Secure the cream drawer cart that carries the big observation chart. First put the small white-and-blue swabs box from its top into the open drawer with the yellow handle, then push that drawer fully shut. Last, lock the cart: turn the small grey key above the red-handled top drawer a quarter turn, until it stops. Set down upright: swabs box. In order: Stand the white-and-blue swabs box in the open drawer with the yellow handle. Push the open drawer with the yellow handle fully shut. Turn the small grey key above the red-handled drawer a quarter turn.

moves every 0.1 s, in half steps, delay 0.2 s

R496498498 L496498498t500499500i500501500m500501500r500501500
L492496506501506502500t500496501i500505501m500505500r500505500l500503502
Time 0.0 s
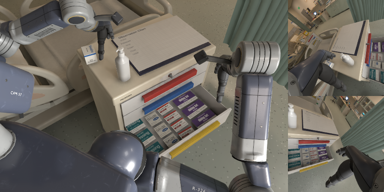C551 R557625362500600500520500598096t515488623i521606624m504606625r487607622l472604602e556624278 L464622407500600500481500402096t515512623i521394624m504394625r487393622l472396602e386600388

L481494518502514503500i500506501
L471492532503522505500t500495501m500505500r500505500l500503502
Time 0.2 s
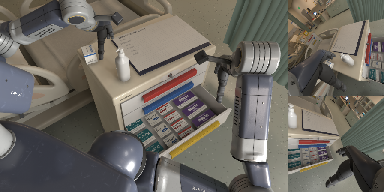C551 R557625362500600500520500598096t515488623i521606624m504606625r487607622l472604602e556624278 L464621407499600500479500402096t515511623i521396625m504395625r488395622l472396602e386600389

L462488543503530508500t500494501m500500501r500503500l500503501
L456488549503534508500t500489502i500504501m500501500
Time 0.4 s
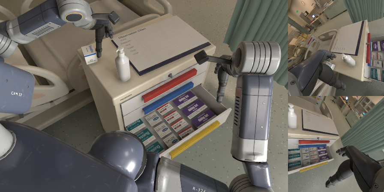C551 R557625362499600500520500598096t515488623i521606624m504606625r487607622l472604602e556624278 L461620411497600502471501404094t515508624i521400625m504399625r488398622l472399604e382601389

L457488551504536507500t499500500i500500501m500502500
L458488552506536505500t500502500i500499500
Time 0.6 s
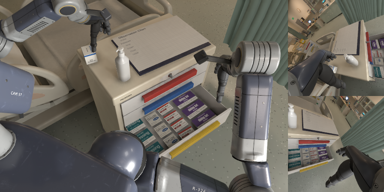C551 R556625362500600500520500598096t515488623i521606624m504606625r487607622l472604602e556624278 L457619416494600503458500409088t515503625i521401626m504398626r488400622l472401605e377602390

L458490552505536504500t500505499m500501500e460516501
L457492554504536502500e464516500
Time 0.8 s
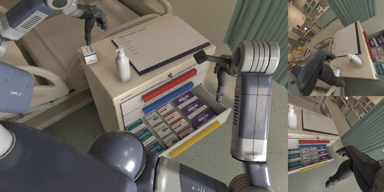C551 R556625362500600500520500598096t515488623i521606624m504606625r487607622l472604602e556624278 L452618423493600506446501416088t515504625i521400626m504401625r488400622l472401605e373604390

L457494554501536502500i500498499e471520500
L457494554501538502500i500497498
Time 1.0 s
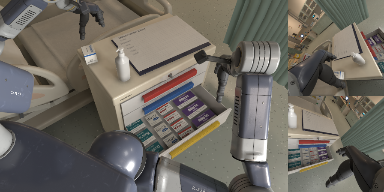C551 R557625362500600500520500598096t515488623i521606624m504606625r487607622l472604602e556624278 L448617429492599508435501424088t515505625i521404627m504401625r488400622l472401605e368606390

L458494555504538502500i500496498
L458494555504536502500i500496498
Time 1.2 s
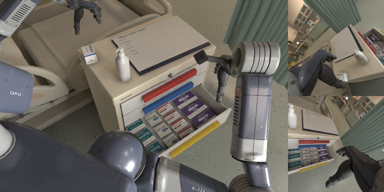C551 R556625362500600500520500598096t515488623i521606624m504606625r487607622l472604602e556624278 L443617435493599509425501434088t515506624i521405627m504401625r488400622l472401605e366608390

L458492552504534502500i500496498
L466494542503530501500i500496498
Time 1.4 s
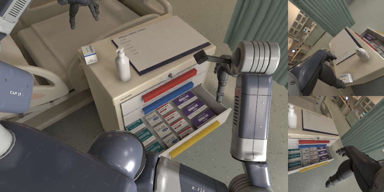C551 R556625362500600500520500598096t515488623i521606624m504606625r487607622l472604602e556624278 L438616444494599512415501448088t515506624i521405627m504401625r488400622l472401605e366609390

R498498497 L473496531503524501500
L481498518503514501500
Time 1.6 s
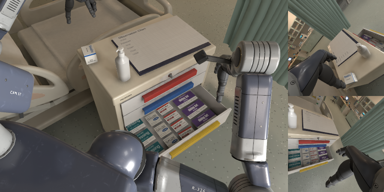C551 R556625362500600500520500598096t515488623i521606624m504606625r487607622l472604602e556624278 L435615448495599513409501458088t515506624i520405627m504401625r488400622l472401605e367610390

hold
hold
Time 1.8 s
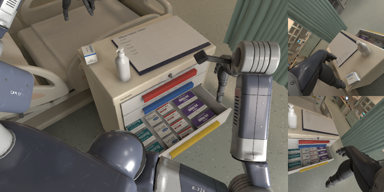C551 R557625362500600500520500598096t515488623i521606624m504606625r487607622l472604602e556624278 L433615450496599514408501461088t515506624i520405627m504401625r488400622l472401605e367610391

L498498497
hold
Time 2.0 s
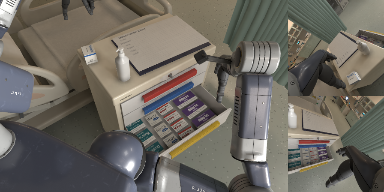C551 R557625362500600500520500598096t515488623i521606624m504606625r487607622l472604602e556624278 L433615450496599514408502461088t515506624i520405627m504401625r488400622l472401605e367610391

R497502499 L498502497
R497510499e501510502 L498510497e502506499
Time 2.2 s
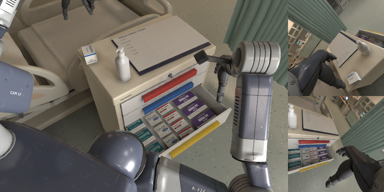C551 R557625362500600500520500598096t515488623i521606624m504606625r487607622l472604602e556624278 L433615450496599514408501461088t515506624i520405627m504401625r488400622l472401605e367610391

R496520498e501520502 L496520498e503516501
R498528497e501530504 L496528498e506528501
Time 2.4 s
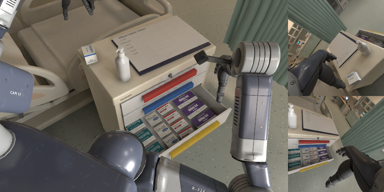C551 R557626362500600500520500598096t515488623i521606624m504606625r487607622l472604602e555625278 L434616450496599514408501461088t515506624i520405627m504401625r488400622l472401605e367610390

R498536497e501540504 L499538498500502500500e506538501
R496544498e501546502 L497546499e503546501
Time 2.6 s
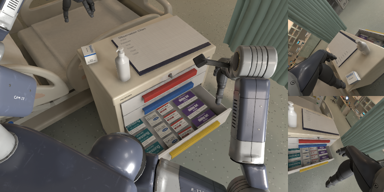C551 R557629362500600500520500598096t515488623i521606624m504606625r487607622l472604602e555628277 L433620450496599514408501461088t515506624i520405627m504401625r488400622l472401605e367614390

R497552499e500550500 L496552498e498550501
R499550498e500550500 L496552498e498550501
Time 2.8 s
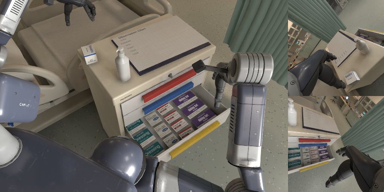C551 R557634362500600500520500598096t515488623i521606624m504606625r487607622l472604602e555634277 L434625450496599514407501462088t515506624i520405627m504401625r488400622l472401605e367619390

R496542498e501544502 L498544497e501546502
R496536498e501538502 L498536497e503538501
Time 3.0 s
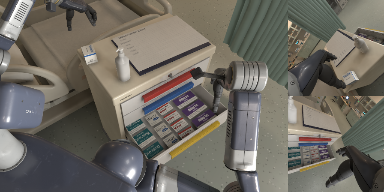C551 R557641362500600500520500598096t515488623i521606624m504606625r487607622l472604602e555639277 L433631450496599514407501462088t515506624i520405627m504401625r488400622l472401605e367624391

R496536498e501538502 L496536498e503538501
R498536497e501538504 L496536498e503538501
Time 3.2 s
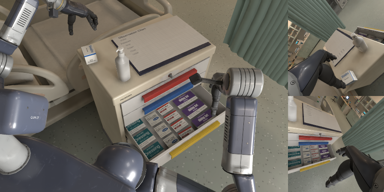C551 R556645362500600500520500598096t515488623i521606624m504606625r487607622l472604602e555644277 L434635450496599514407501462088t515506624i520405627m504401625r488400622l472401605e367629391

R499534498e501536504 L496536498e503536501
R497536499e501538502 L496538498e503538501
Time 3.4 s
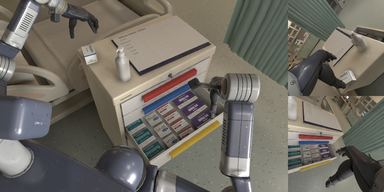C551 R557649362500600500520500598096t515488623i521606624m504606625r487607622l472604602e555648277 L433640450496599514407501462088t515506624i520405627m504401625r488400622l472401605e367633391

R496536498e501538502 L496536498e503538501
R496534498e501536502 L498534497e503536501
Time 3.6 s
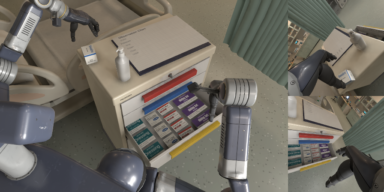C551 R557654362500600500520500598096t515488623i521606624m504606625r487607622l472604602e555652277 L433644450496599514407501462088t515506624i520405627m504401625r488400622l472401605e366637391

R498536497e501538502 L498536497e503538501
R498538497e501540502 L497540499e503540501
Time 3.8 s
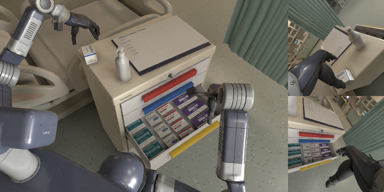C551 R557658362500600500520500598096t515488623i521606624m504606625r487607622l472604602e555657277 L433648450496599514408501462088t515506624i520405627m504401625r488400622l472401605e367641391

R499534498e501536504 L497536499e503538501
R497530499e501532504 L498532497e503534501
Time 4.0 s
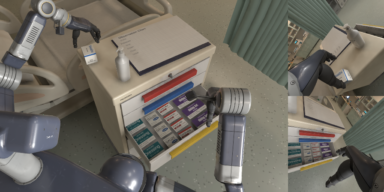C551 R557662362500600500520500598096t515488623i521606624m504606625r487607622l472604602e555661277 L433653450496599514408501462088t515506624i520405627m504401625r488400622l472401605e367646391

R496534498e501536502 L498534497e503536501
R496534498e501536502 L496534498e503536501
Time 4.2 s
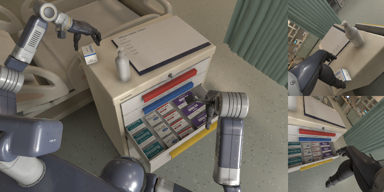C551 R557666362500600500520500598096t515488623i521606624m504606625r487607622l472604602e555665277 L433656450496599514407501462088t515506624i520405627m504401625r488400622l472401605e367650391

R499534498e501534502 L496534498e503534501
R497534499e501536502 L498536497e503536501
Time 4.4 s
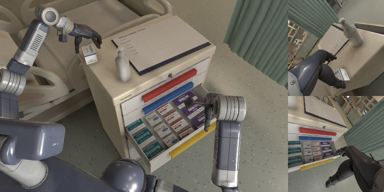C551 R556670362500600500520500598096t515488623i521606624m504606625r487607622l472604602e555669277 L433660450496599514408501462088t515506624i520405627m504401625r488400622l472401605e367654391

R496534498e499536503 L497536499e504536499
R496528498e501534504 L497530499e507532500
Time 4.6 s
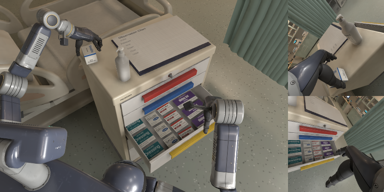C551 R557674362500600500520500598096t515488623i521606624m504606625r487607622l472604602e555673277 L433665450496599514408501462088t515506624i520405627m504401625r488400622l472401605e367658391

R499520498e501524504 L498520497e507524500
R499510498 L498508497
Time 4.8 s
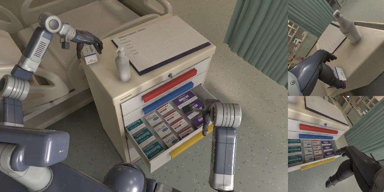C551 R556678362500600500520500598096t515488623i521606624m504606625r487607622l472604602e556677278 L433668450496599514408501462088t515506624i520405627m504401625r488400622l472401605e367662390

hold
hold
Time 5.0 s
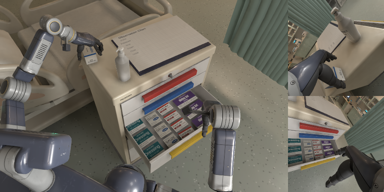C551 R557679362500600500520500598096t515488623i521606624m504606625r487607622l472604602e556678278 L433669450495599514407501462088t515506624i520405627m504401625r488400622l472401605e367663390

hold
hold
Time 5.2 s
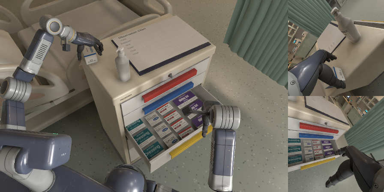C551 R557679362500600500520500598096t515488623i521606624m504606625r487607622l472604602e555678278 L433669450496599514407501462088t515506624i520405627m504401625r488400622l472401605e367663390

L497502499
L492510513501500502500
L486520529503500501500
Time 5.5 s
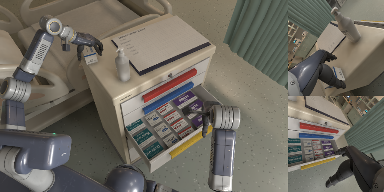C551 R557679362500600500520500598096t515488623i521606624m504606625r487607622l472604602e556678278 L433670450496599514407501462088t515506624i520405627m504401625r488400622l472401605e367663390

L483526538504500502500
L479528543504500502500
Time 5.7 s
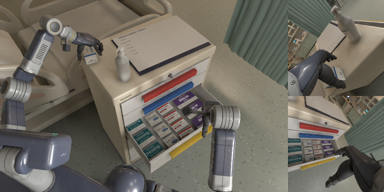C551 R557679362500600500520500598096t515488623i521606624m504606625r487607622l472604602e556678278 L432671452495599514407501462088t515506624i520405627m504401625r488400622l472401605e368664391

L479528541503500501500
L482524534503500501500
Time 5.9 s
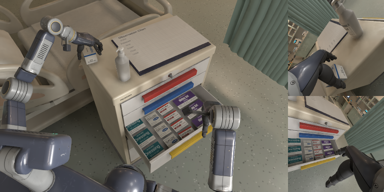C551 R557679362500600500520500598096t515488623i521606624m504606625r487607622l472604602e556678278 L431674457494599516407500462088t515506624i520405627m504401625r488400622l472401605e369665391

L486518529
L489514522
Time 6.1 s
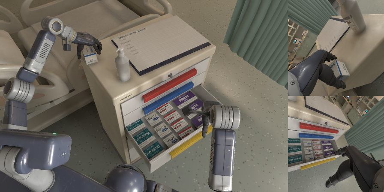C551 R557679362500600500520500598096t515488623i521606624m504606625r487607622l472604602e555678278 L429677462494598516407501462088t515506624i520405627m504401625r488400622l472401605e370666391

L493506512
L497500502
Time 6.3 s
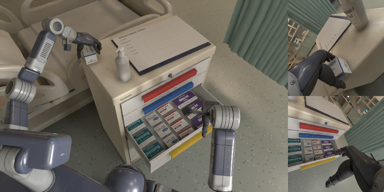C551 R557679362500600500520500598096t515488623i521606624m504606625r487607622l472604602e555678278 L427679465494598517407500462088t515506624i520405627m504401625r488400622l472401605e372666392

hold
Lt500496500i501495498m500504500r500504500l501515505
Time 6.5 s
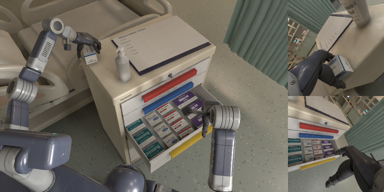C551 R557679362500600500520500598096t515488623i521606624m504606625r487607622l472604602e555678278 L427680466494598517407500462088t515506624i520405627m504401625r488400622l472401605e372666392

Lt500495500i501496498m500505500r500505500l501517505
Li500496498r500505500
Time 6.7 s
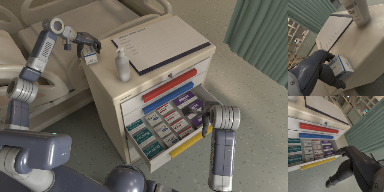C551 R557679362500600500520500598096t515488623i521606624m504606625r487607622l472604602e555678278 L427680466494598517407501462088t515506624i520405627m504401625r488400622l472401605e372666392

Lt500496500i500496498m500505500r500505500l500507501
Lt500496500m500505500r500505500l500504500
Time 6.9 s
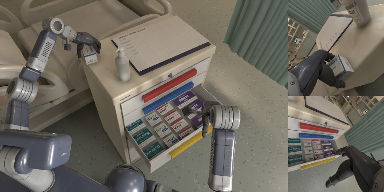C551 R557679362500600500520500598096t515488623i521606624m504606625r487607622l472604602e555678278 L427680466494598517407501462082t515502625i521405627m504404625r488404622l473415609e372666392

Lt500496500m500505500r500505500l500504500
Lt500496500i500491498m500505500r500505500l500504500
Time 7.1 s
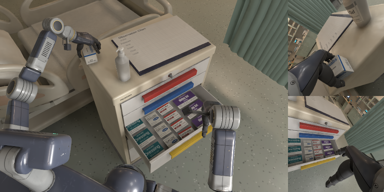C551 R557679362500600500520500598096t515488623i521606624m504606625r487607622l472604602e555678278 L427680466494598517407501462079t515500625i521405627m504407625r488407622l473418609e372666392

Lt500496500m500505500r500505500l500504500
Lt500496500m500505500r500505500l500504500
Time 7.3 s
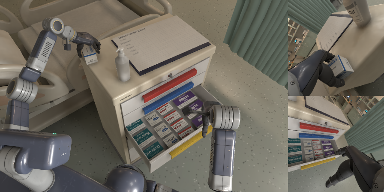C551 R557679362500600500520500598096t515488623i521606624m504606625r487607622l472604602e555678278 L427680466494598517407501462075t515497625i521405627m504410625r488410622l473421609e372666392

Lt500496500m500505500r500505500l500504500
Lt500496500m500505500r500505500l500504500
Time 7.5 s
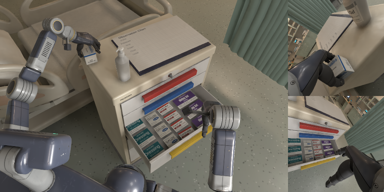C551 R557679362500600500520500598096t515488623i521606624m504606625r487607622l472604602e555678278 L427680466494598517407501462074t515495625i521399626m504413625r488413622l472423609e372666392

Lt500501500m500505500r500505500l500499500
Lm500505500r500505500
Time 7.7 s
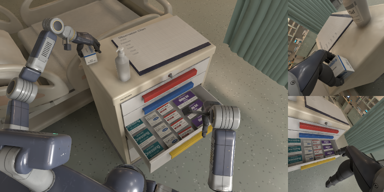C551 R557679362500600500520500598096t515488623i521606624m504606625r487607622l472604602e555678278 L427680466494598517407501462072t515494624i521398626m504416625r488416622l472425609e372666392

Lm500505500r500505500
Lm500505500r500505500
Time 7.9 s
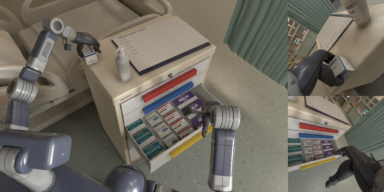C551 R557679362500600500520500598096t515488623i521606624m504606625r487607622l472604602e555678278 L427680466494598517407500462070t516494624i521398626m504419626r488419622l472425609e372666392

Lm500505500r500505500
Lt500496500i500499500m500501500r500491500l500489500
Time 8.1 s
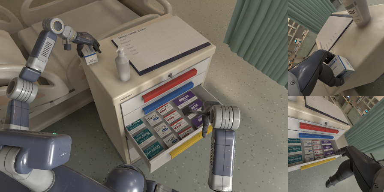C551 R557679362500600500520500598096t515488623i521606624m504606625r487607622l472604602e555678278 L427680466494598517407501462070t515495624i521398626m504422626r488422622l472424609e372666392

Lt500491500i500502500m500500499
Lt500486500i500504501m500501499
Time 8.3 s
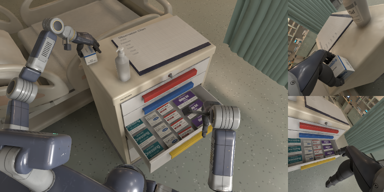C551 R557679362500600500520500598096t515488623i521606624m504606625r487607622l472604602e555678278 L427680466494598517407501462070t515496624i521398626m504424626r488425622l472423609e372666392

Lt500488500m500503499r500497500
L497496495i500504501m500508498r500502500
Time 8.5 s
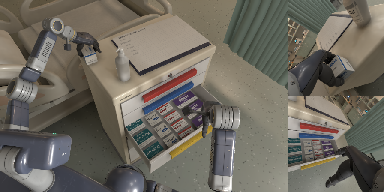C551 R557679362500600500520500598096t515488623i521606624m504606625r487607622l472604602e555678278 L427680466494598517407501462067t516493624i521400626m504421626r488416622l472414610e372666392

L499482484i500504501m500510498
L500466471
